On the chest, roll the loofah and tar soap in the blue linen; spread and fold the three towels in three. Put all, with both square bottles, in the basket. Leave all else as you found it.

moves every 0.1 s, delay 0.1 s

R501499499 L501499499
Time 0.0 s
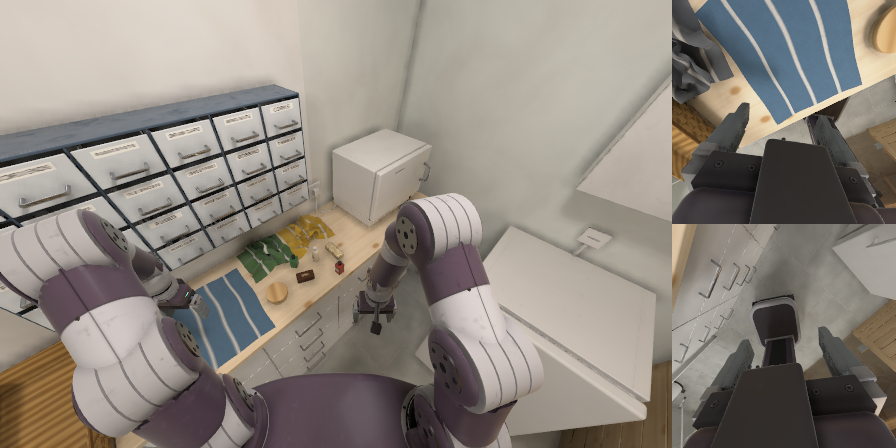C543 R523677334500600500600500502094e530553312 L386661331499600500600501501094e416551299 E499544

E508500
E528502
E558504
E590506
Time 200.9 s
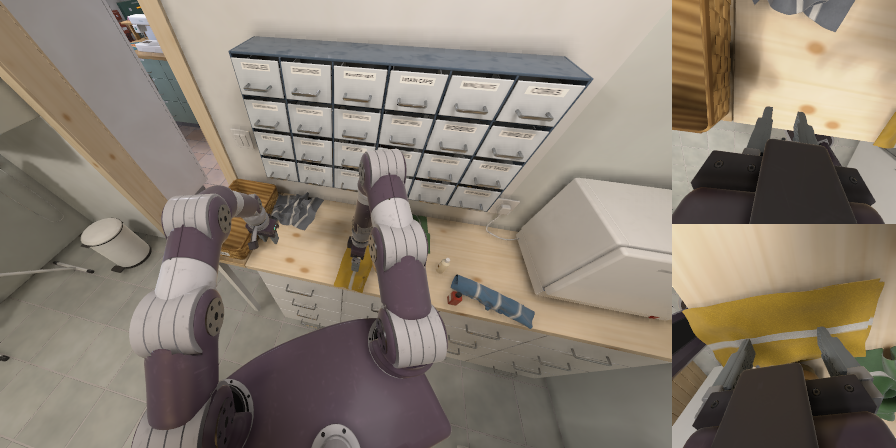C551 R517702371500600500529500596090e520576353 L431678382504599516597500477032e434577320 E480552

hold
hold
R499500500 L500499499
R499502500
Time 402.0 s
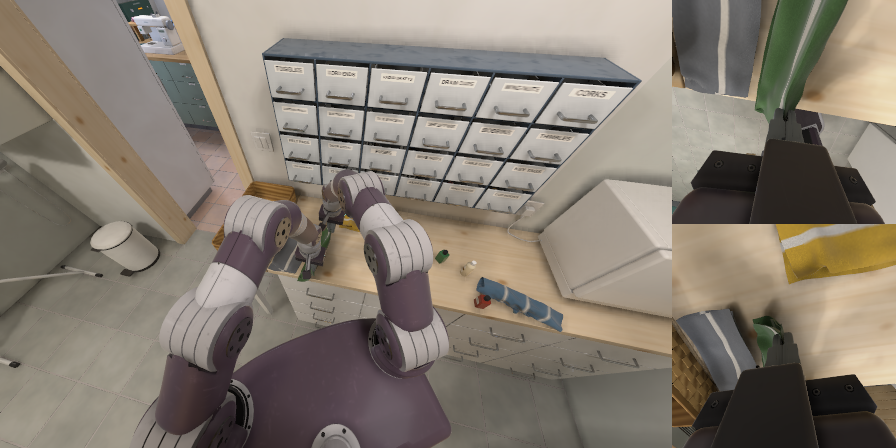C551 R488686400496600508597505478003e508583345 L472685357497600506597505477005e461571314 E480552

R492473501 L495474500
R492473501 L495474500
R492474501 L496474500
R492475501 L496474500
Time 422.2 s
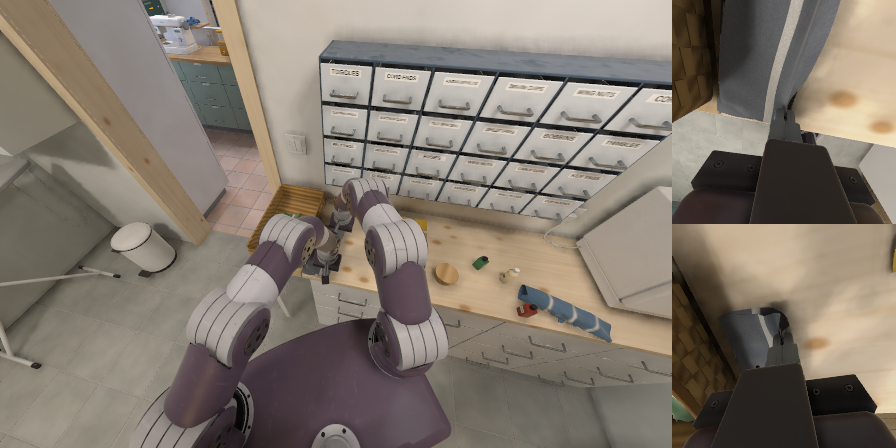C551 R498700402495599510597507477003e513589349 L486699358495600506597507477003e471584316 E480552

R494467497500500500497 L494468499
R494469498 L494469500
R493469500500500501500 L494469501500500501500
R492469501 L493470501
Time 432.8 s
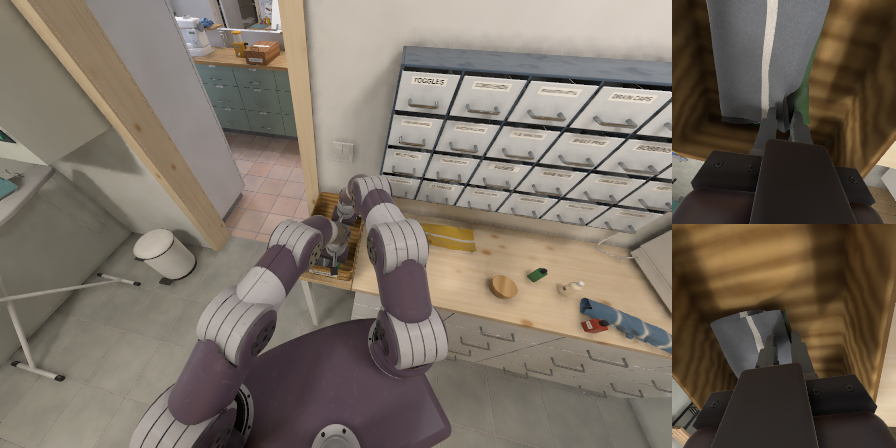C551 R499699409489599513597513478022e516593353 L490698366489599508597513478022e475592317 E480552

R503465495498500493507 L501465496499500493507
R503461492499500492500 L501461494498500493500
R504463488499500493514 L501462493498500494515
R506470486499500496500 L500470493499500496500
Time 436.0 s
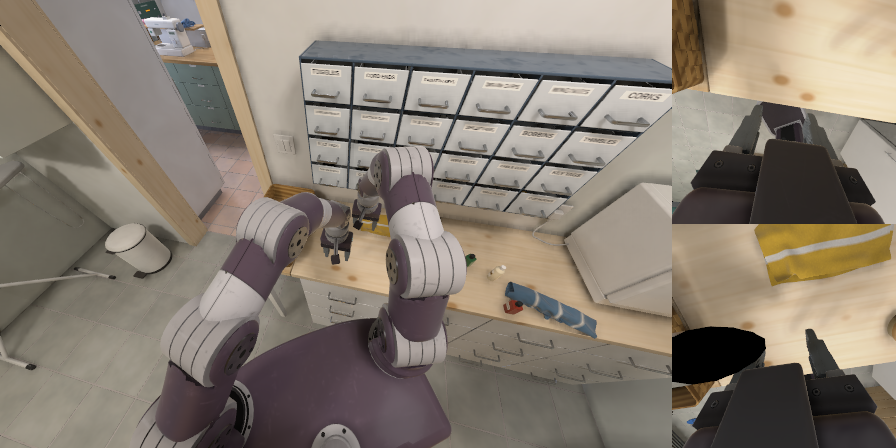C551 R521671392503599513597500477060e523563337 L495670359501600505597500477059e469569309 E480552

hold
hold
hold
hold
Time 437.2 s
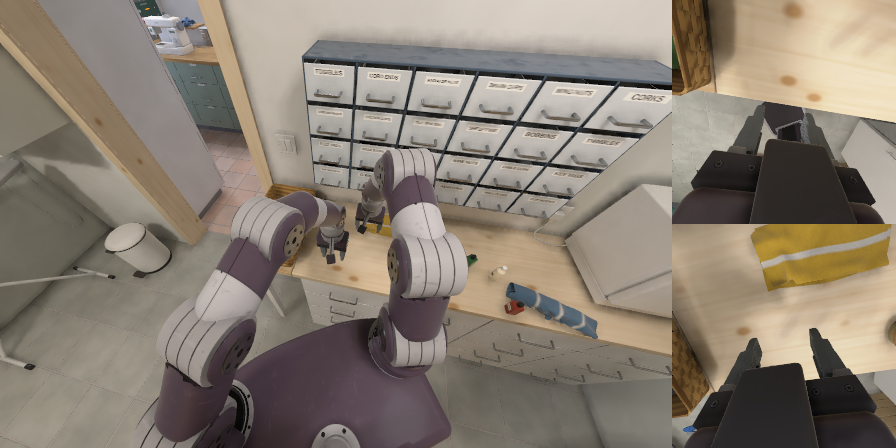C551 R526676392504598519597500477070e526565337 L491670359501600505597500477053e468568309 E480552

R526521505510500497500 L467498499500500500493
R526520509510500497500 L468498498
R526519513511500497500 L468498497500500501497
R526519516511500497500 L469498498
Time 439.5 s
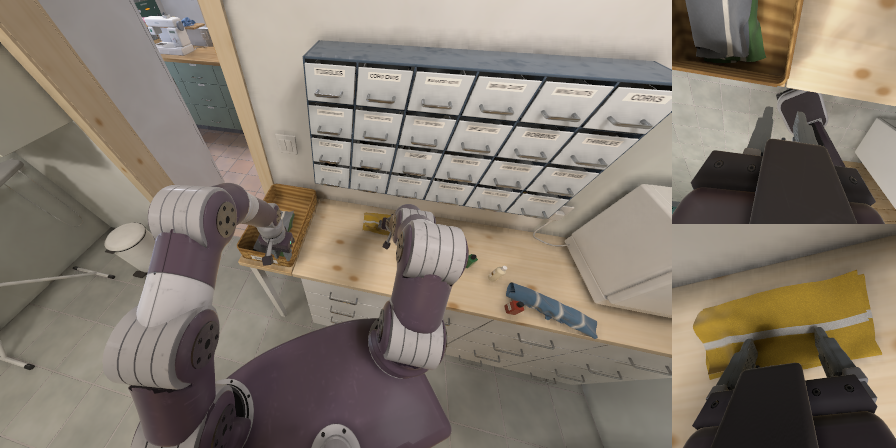C551 R556703415513583555597500477084e540604337 L449670358501600505597500477031e445561309 E480552

R490502484493505502500 L499499499
R485502478490507502500
R483502477489508503500
R484502480490508503500
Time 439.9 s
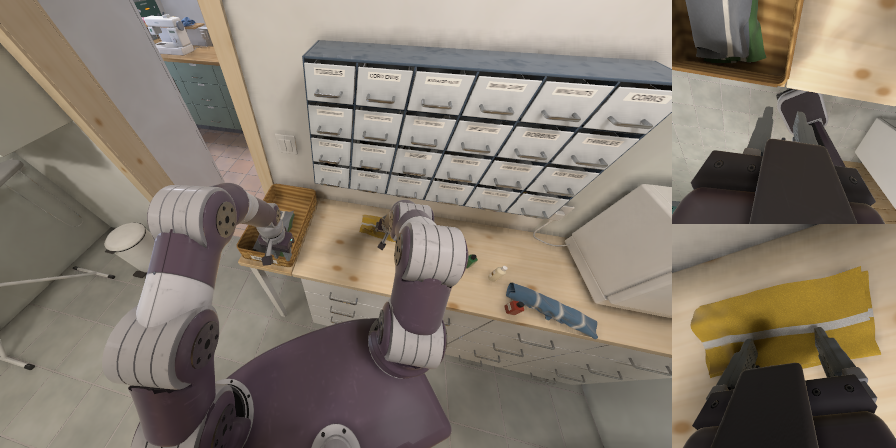C551 R552704408514588544595500469084e538600338 L449670358501600505597500477031e445561309 E480552

R483502483491509503500
R482502484492510504500
R482502485492510504500
R482502486493511504500
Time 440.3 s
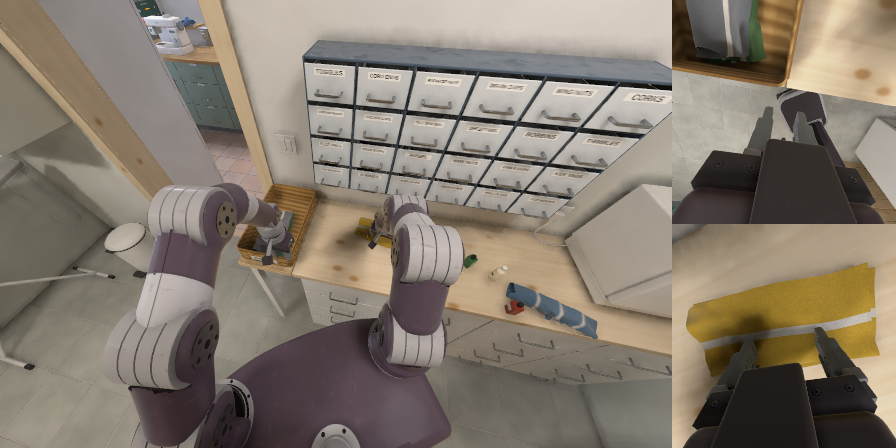C551 R545704402515594532590501456084e534596340 L449670358501600505597500477031e445561309 E480552

R481502487493511504500
R481502488493511504500
R481502489494512504500
R481502489495512503500
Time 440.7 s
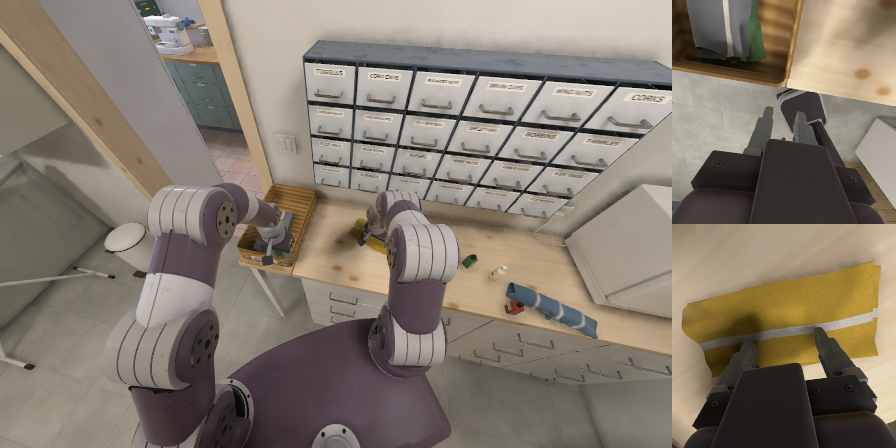C551 R537705397514597520581500442084e530594342 L449670358501600505597500477031e445561309 E480552

R481501490496512503500
R480501490496512503500
R481501491497512503500
R481501491497512503500
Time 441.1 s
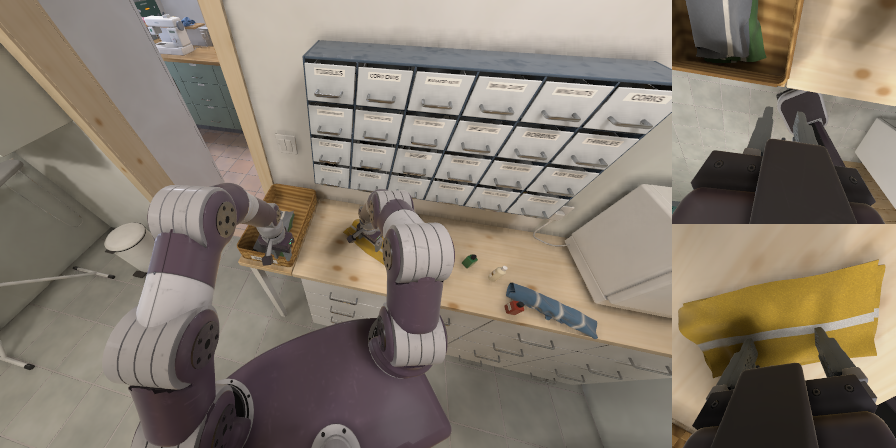C551 R529705393512599512567500426084e525594342 L449670358501600505597500477031e445561309 E480552

R481501492497512503500
R480501492498512503500
R480501492498512503500
R480501492498512502500
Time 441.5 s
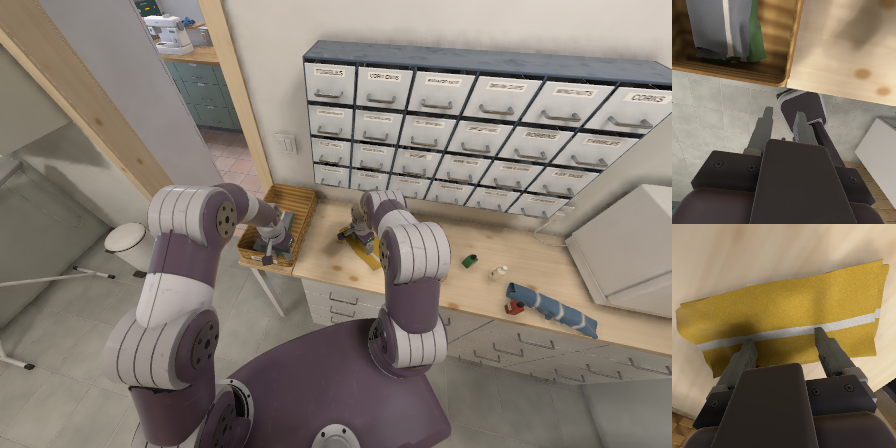C551 R521705390510599507553500415084e522594342 L449670358501600505597500477031e445561309 E480552

R480501493498513502500
R480501493498513503500
R480501493499513503500
R480501493499513502500
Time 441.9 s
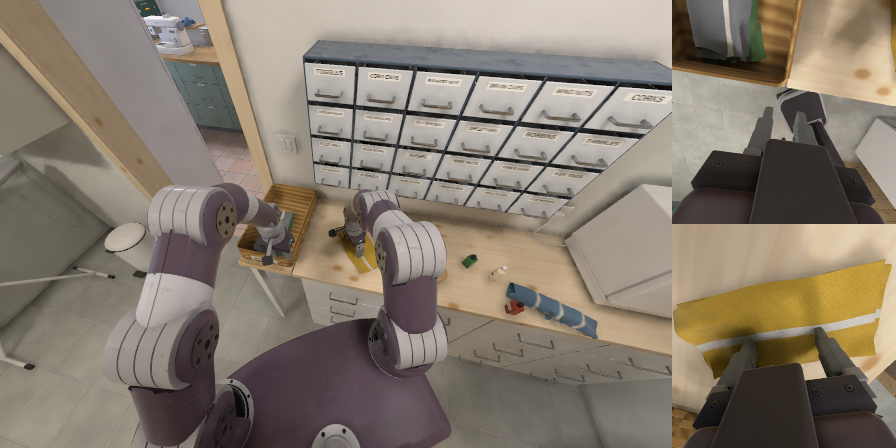C551 R513705388507600503538500407084e519595342 L449670358501600505597500477031e445561309 E480552

R479501493499513502500
R479501494499513502500
R479501494499512502500
R479501494499512502500
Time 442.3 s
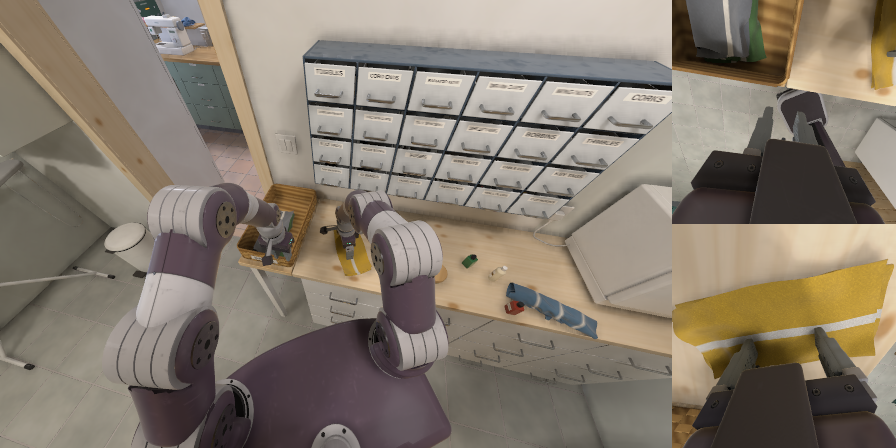C551 R504705386504600501517500401084e514595342 L449670358501600505597500477031e445561309 E480552

R479501493500513502500
R479501493500513501500
R479501494499513501500
R478501495499513502500
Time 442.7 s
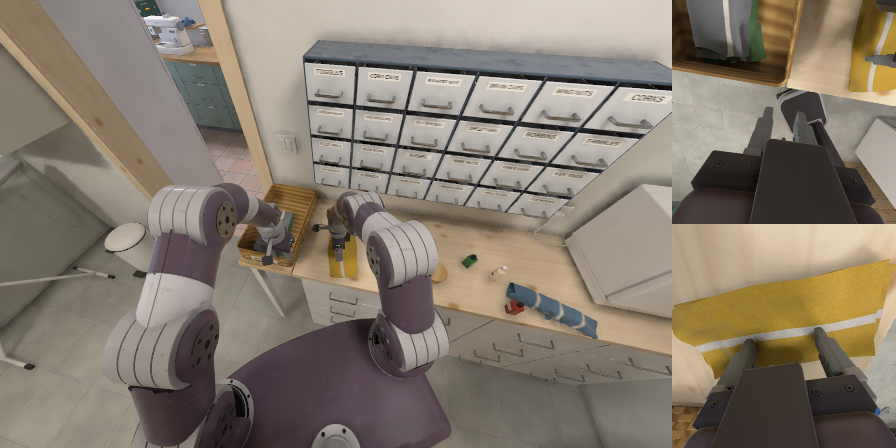C551 R496705384503600500500500400084e510595341 L449670358501600505597500477031e445561309 E480552

R478501495500513502500
R479501494500512502500
R484501495500509501500
R489501497500506501500
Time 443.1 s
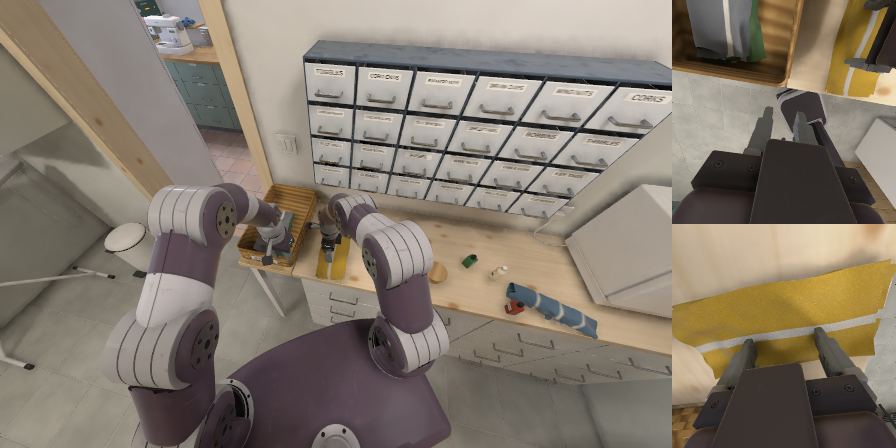C551 R487705382500600500480500402084e505596340 L449670358501600505597500477031e445561309 E480552

hold
R498501498
hold
hold
R500495498 L502500499
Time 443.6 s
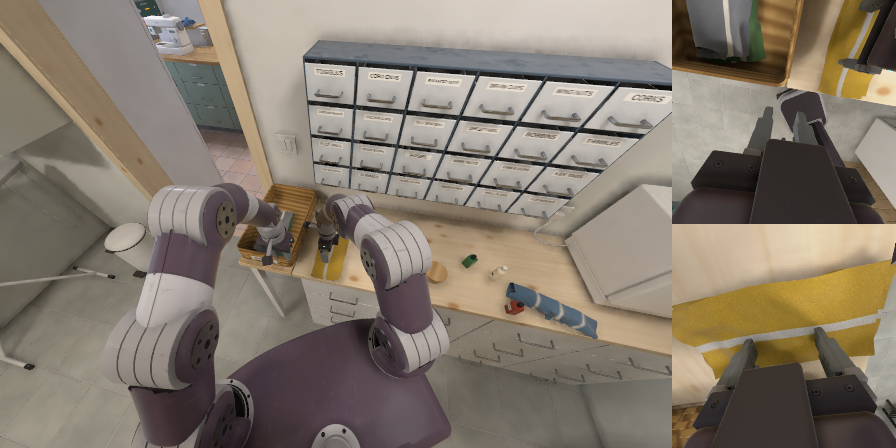C551 R485705382500600500478500403084e505596340 L449670358501600505597500477031e445561309 E480552

R502488499500498500495 L504501498
R504481501500496500500 L508502497
R505478503500494500496 L511502497
R506480504500492499500 L512503497
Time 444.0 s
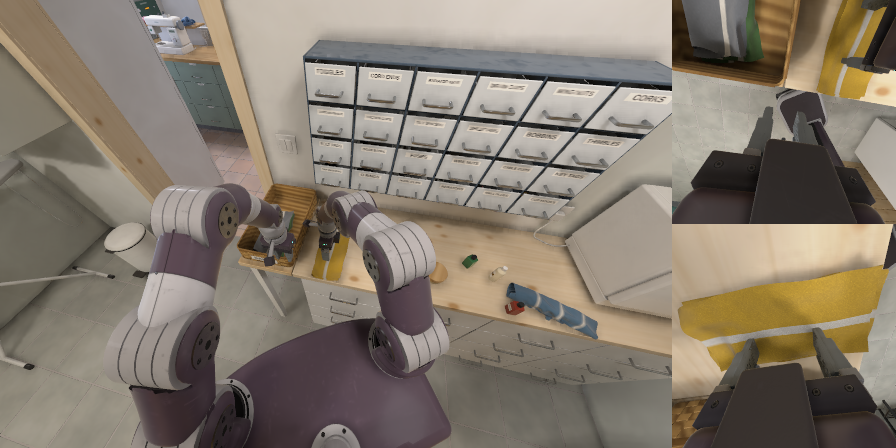C551 R486701382500600500480500402079e506592338 L451670357501600505597500477031e446561309 E480552

R507485505500490499496 L512504498
R507489504499487499500 L512505498
R507490505500485499496 L511506498500500501500
R508491506500484498500 L512507497
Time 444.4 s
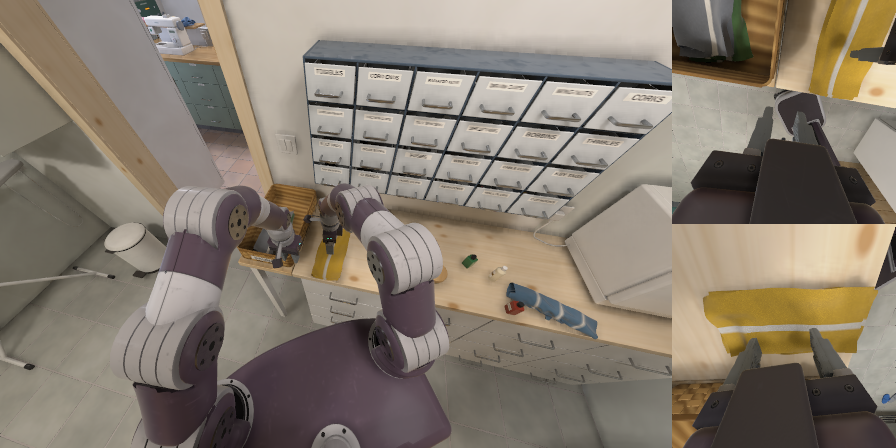C551 R489694385501600500496500400071e508588338 L456672357501600505597500477031e449562310 E480552

R508491506500483498496 L512506497
R507493506500482498500 L512506498501500500500
R507494506500482498496 L512506498501500501500
R507495506501482499500 L512507497
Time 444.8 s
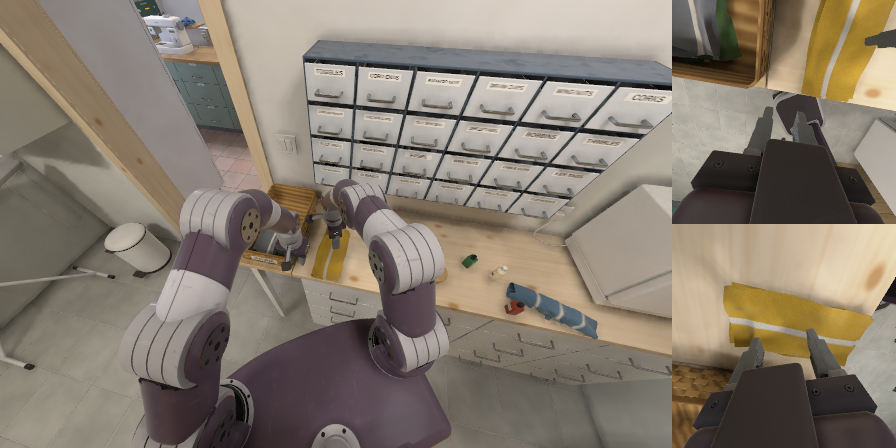C551 R493691388503600501522500402063e509586339 L461675356500600506597502477031e453565310 E480552

R507496506501483499497 L512507497
R507497505500483499500 L513506497500500501500
R507498505500483499500 L514506498
R506499504500484500500 L515507498
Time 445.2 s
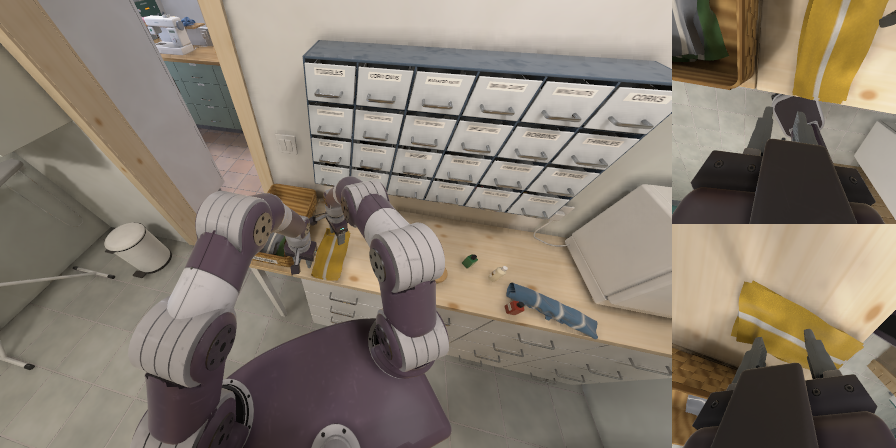C551 R496690391504600502548500412056e510586340 L467679356498600506597503477031e457567311 E480552

R506499504501485500493e504504500 L514507498501500500500e505503501
R506499504501485500500 L515506497501500501500
R506499504501484500500 L516506497
R506499504501484500500 L516506498
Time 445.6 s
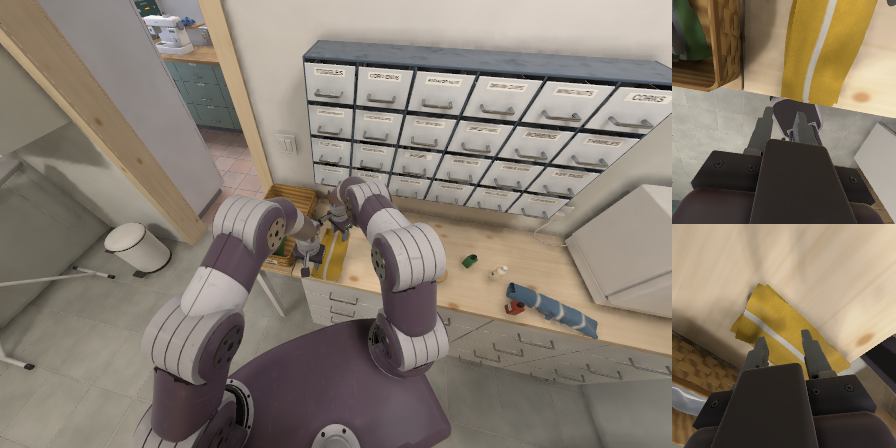C551 R499690393504600504567501426049e512587340 L474682355497600506597505477031e462570312 E480552

R506499504501485501493 L516507498500500500500
R505500504502485501500 L517507498
R505501503502485501500 L517507498500500501500
R505501503502485501500 L517507498
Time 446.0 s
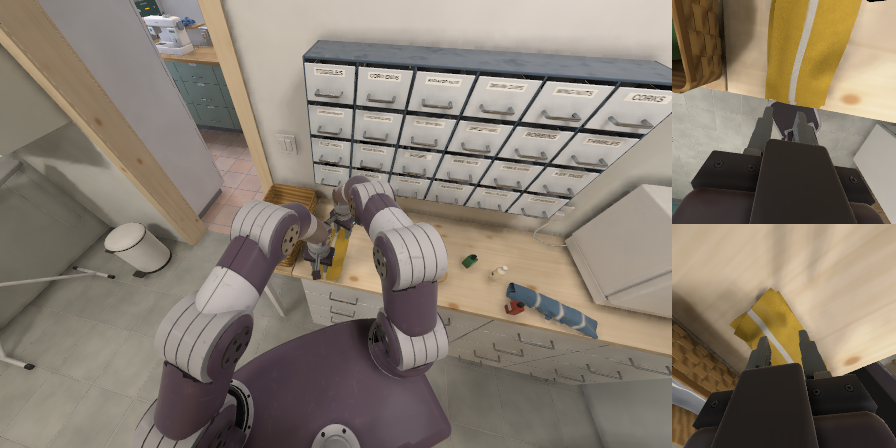C551 R501690396501600506583503444042e514587341 L481685355496600506597505477031e467574312 E480552

R505501503502485501500 L518507498
R505501503502484501500 L518507498500500500500
R505502503502485501492 L517507497
R503502502502489501500 L513505498500500500500
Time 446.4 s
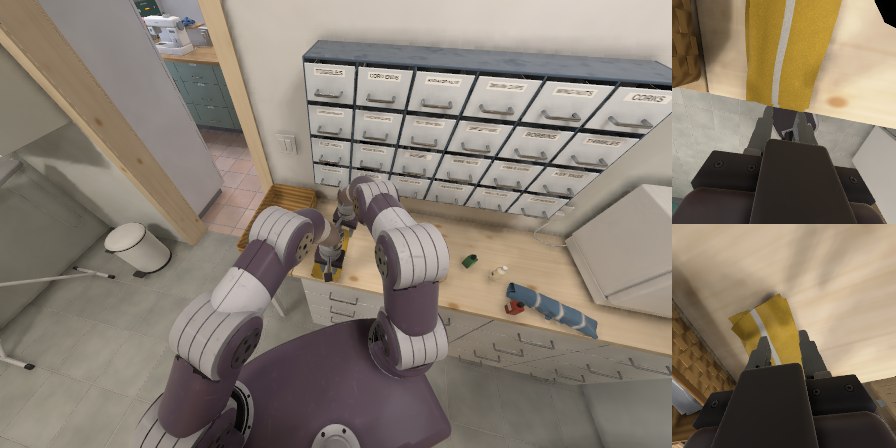C551 R504691398498600509594505466042e517587341 L489689354495600505597507478031e473578312 E480552

R502501500501493501500 L509502499
L503501499500500500500
L500500498
R499499499
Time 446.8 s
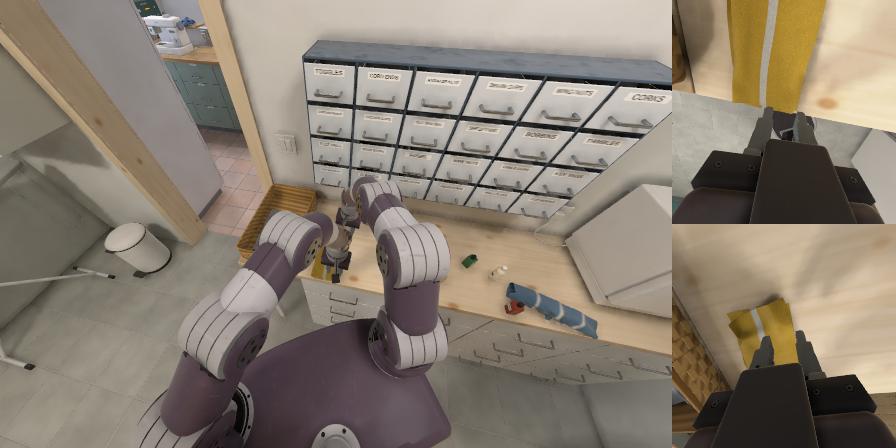C551 R505692399495599510597507477034e518588342 L493691354494600505597507478031e475581312 E480552

hold
hold
hold
R500502499 L501503500
R501507500 L502507500
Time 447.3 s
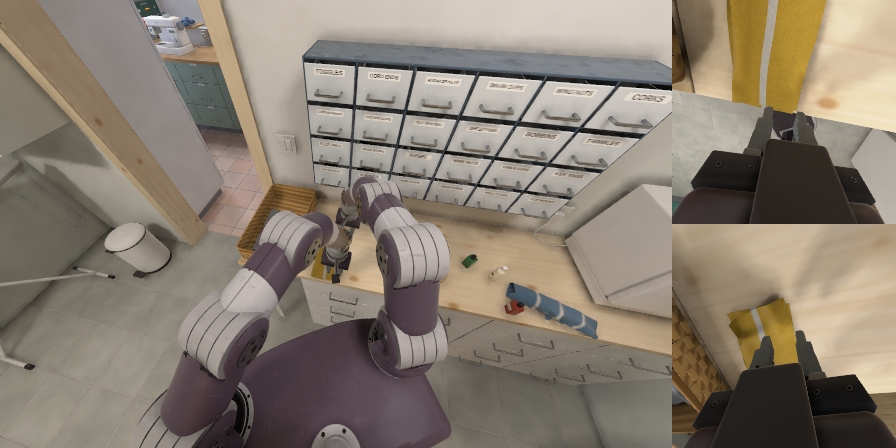C551 R505692399495599510597507477034e518588342 L494691354494600505597507478031e475581312 E480552

R501514500 L503514501
R501519501 L504520501500500500506
R501522501 L503522501
R500521500500500500503 L501521500
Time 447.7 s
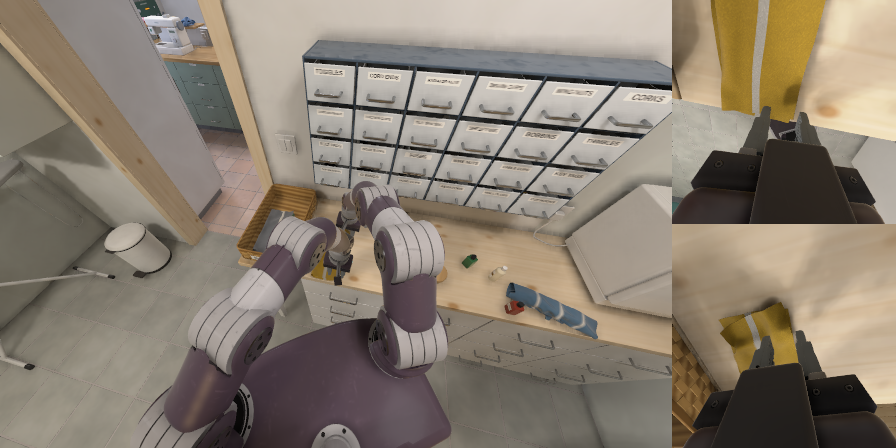C551 R505699399495599510597507477034e518593344 L495698355494600505597507478037e477587314 E480552

R499515499 L500515499
R499509498501500500500 L500509499
R500504499
hold
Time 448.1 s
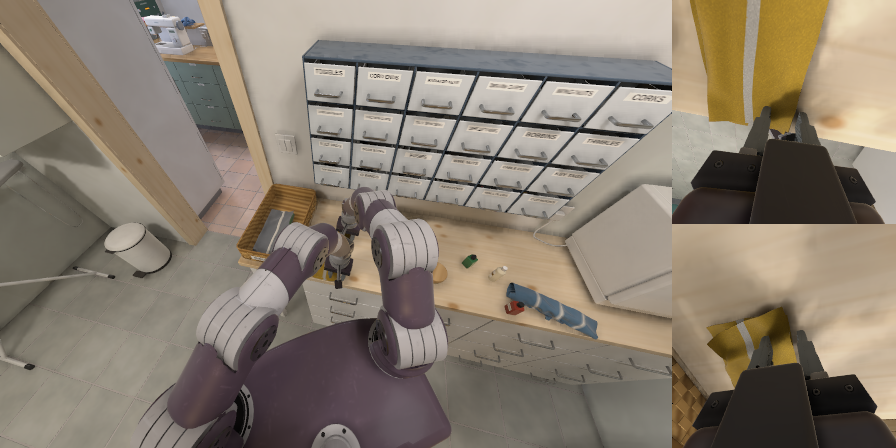C551 R506705400495599510597507477037e518598346 L496704356494600505597507478038e478593316 E480552

hold
R499501499500500500495 L498502500500500500496
R498501499 L497501500500500500493
R497501500500500500495 L496501499500500500495
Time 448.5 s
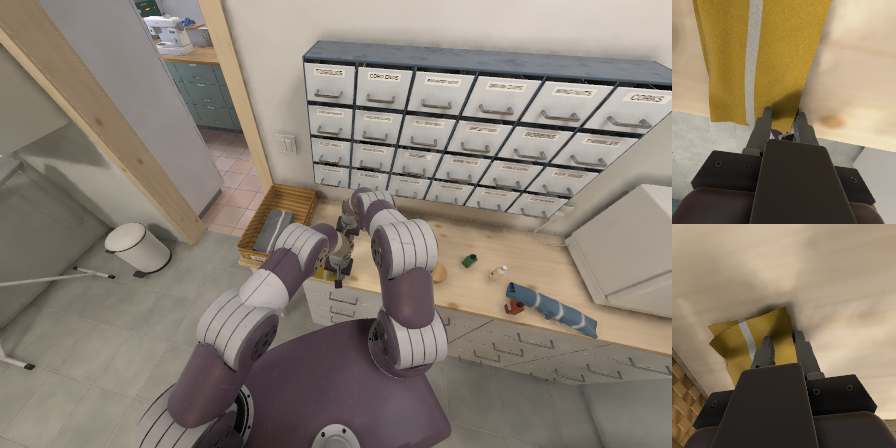C551 R505705400495599510597507477032e518599346 L495704356494600505597507477031e478593316 E480552

R496501500 L496502499500500499493
R496501500500500500496 L496502499
R496501499500500500493 L496502499500500500496
R497501499 L496502499
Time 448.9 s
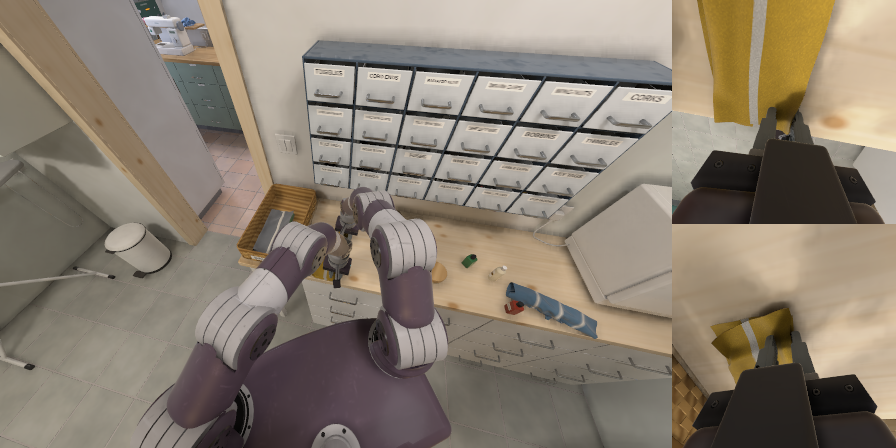C551 R504705400495599510597507477020e517599347 L494704356494600505597507477020e477593316 E480552

R498501499501500500494 L497502499500500500495
R497501499 L496502499
R497501499500499500495 L496502499500500500495
R497501499 L496502499
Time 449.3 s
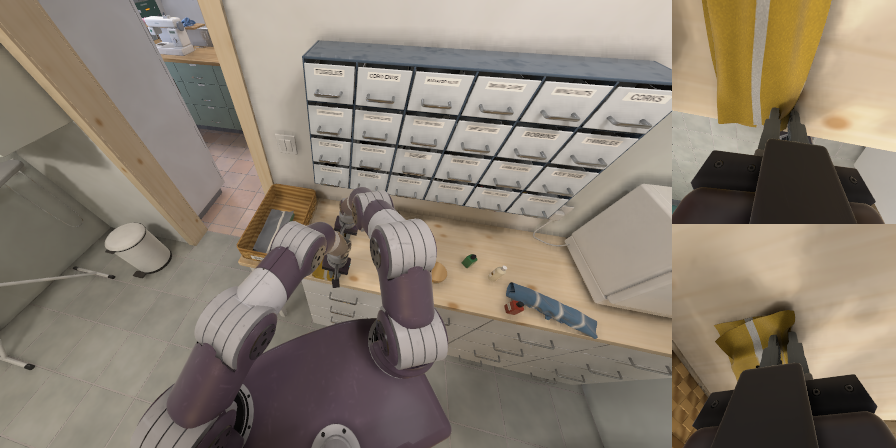C551 R503705401495599511597507477009e516599346 L494704357494600505597507477011e477593316 E480552

R497501499500500500497 L496502499500499500496
R497501499 L495502499
R497501499 L495502499500500500497
R497501499 L496502499
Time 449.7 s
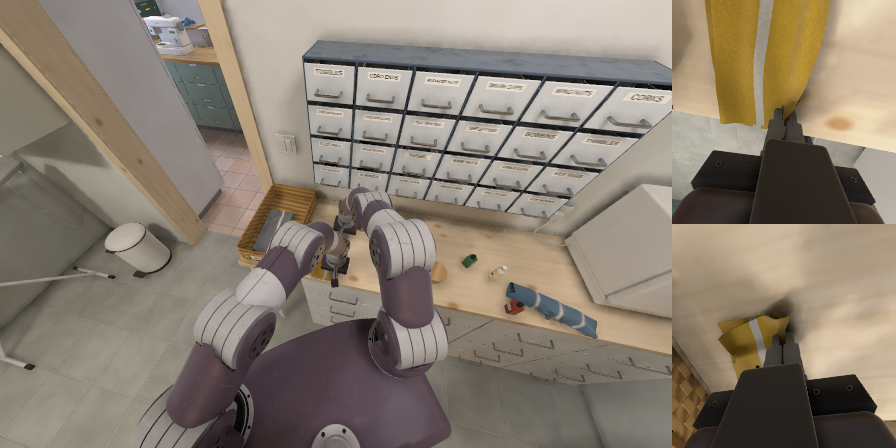C551 R502705401495599510597507478006e516599347 L492704357494600505597507478003e476592317 E480552

R497501499500500500497 L496502499
hold
L498502498500500500497
hold
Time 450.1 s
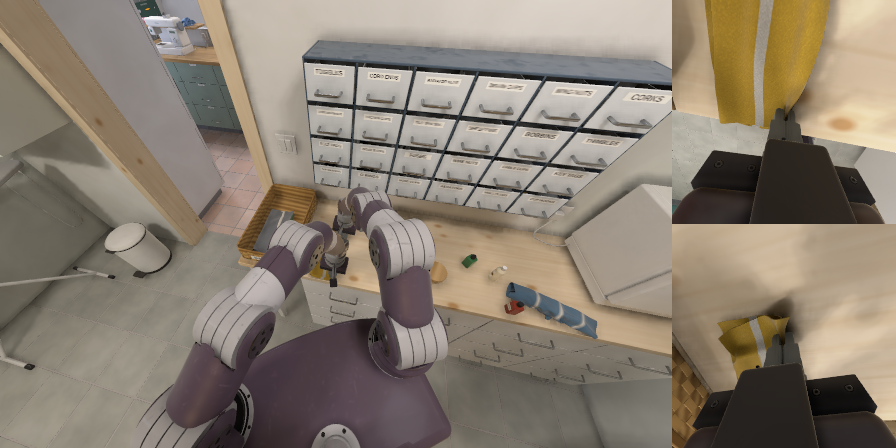C551 R502705401495599510597507478006e516599346 L492704357494600505597507477003e476592317 E480552

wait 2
R499497498 L498497498
R499490498 L498491498
R498480498 L497481499501500499500
R497472498 L496472499
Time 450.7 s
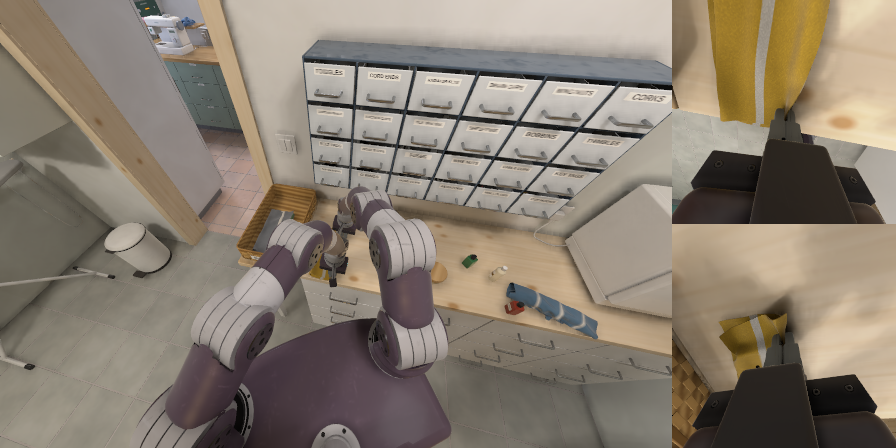C551 R501704400495599510597507478006e516597345 L491702356494600505597507477003e475590316 E480552

R495468498 L495469498501500500500
R494468499 L494470499
R492469500500500501500 L492470501500500501500
R490470500e499486494 L490470501500500502500
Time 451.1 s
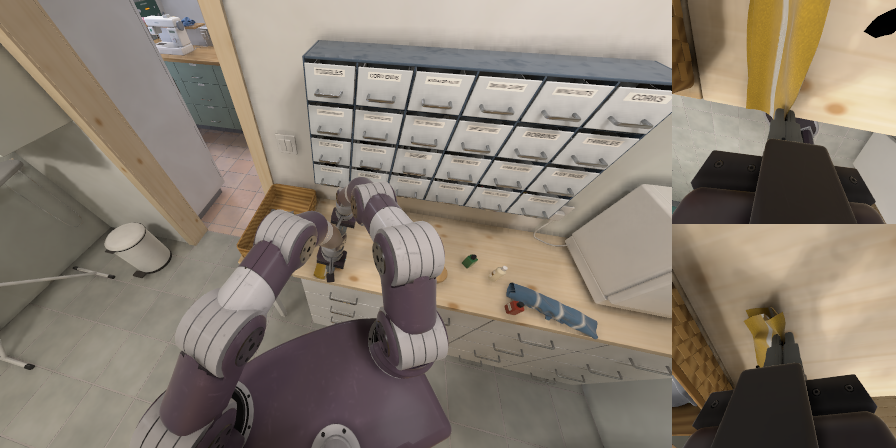C551 R500691400495599511597507478006e515588343 L490690357495600507597507477003e473580313 E480552

R489471501500500501500e498489492 L488471501
R488470501500500502500e498487494 L488471501500500502500e494489497
R488471501500500502500 L488471502500500502500e492484493
R488472501500500502500 L487471502500500502500e492483493
